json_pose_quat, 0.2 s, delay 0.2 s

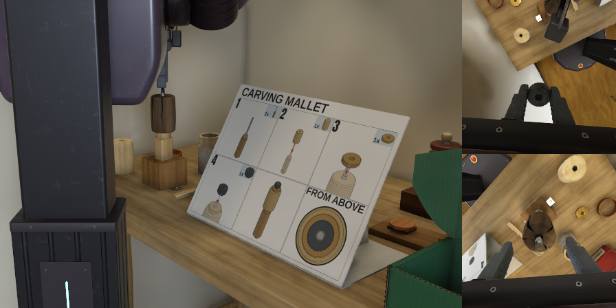R 366 -112 257, 0 0 -100, 100 2 0, 75. L 377 59 422, 0 0 -100, -99 -12 0, 30. Base. Camera -1010 -226 470, 96 -3 -27, -3 -100 1
{"right": {"position": [0.366, -0.112, 0.257], "rotation": [0.001, -0.700, -0.715, 0.000], "gripper": 0.075}, "left": {"position": [0.377, 0.059, 0.422], "rotation": [0.002, 0.747, -0.665, 0.000], "gripper": 0.030}, "base": [0.000, 0.000, 0.000]}

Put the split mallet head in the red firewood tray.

{"right": {"position": [0.366, -0.112, 0.210], "rotation": [0.000, -0.700, -0.715, -0.001]}, "left": {"gripper": 0.020}}
